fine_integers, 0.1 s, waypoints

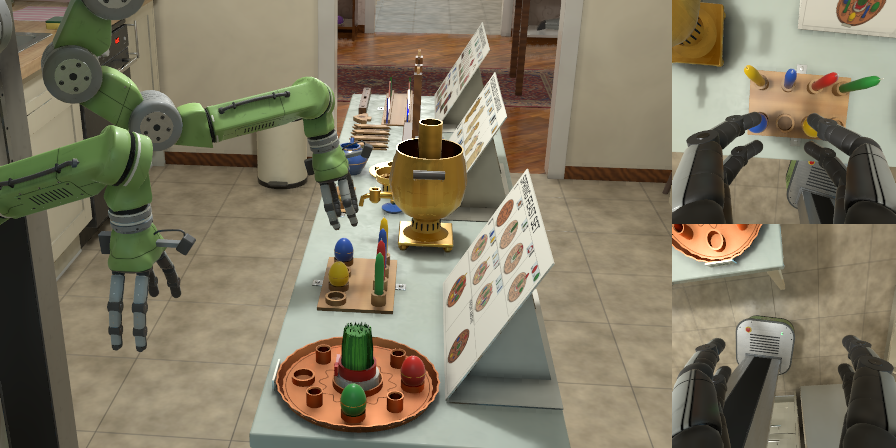R 312 -157 202, 4 6 -100, 14 -99 -5, 126, tips 18 -74 147, 18 74 147, -18 74 147, -18 -74 147. L 436 430 144, 26 7 -96, 27 -96 1, 50, tips 18 33 147, 18 -33 146, -18 -33 146, -18 33 146. Base. Camera 950 -1197 869, -29 87 -40, 95 31 0
31203,-15739,20183,-30811,-2087,-696,12610,1842,-7385,14667,1842,7368,14672,-1842,7367,14672,-1842,-7366,14673,43558,42971,14375,-30546,-4227,-4189,5025,1828,3312,14694,1842,-3313,14623,-1842,-3284,14610,-1842,3280,14617,0,0,0

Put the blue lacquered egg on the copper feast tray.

31231,-15849,20149,-30824,-2089,-690,12610,1842,-7381,14669,1842,7362,14675,-1842,7362,14675,-1842,-7362,14675,42507,46561,10655,-29888,-4516,-6088,5043,1829,3311,14699,1842,-3345,14627,-1842,-3315,14615,-1842,3309,14622,-42,-88,-5
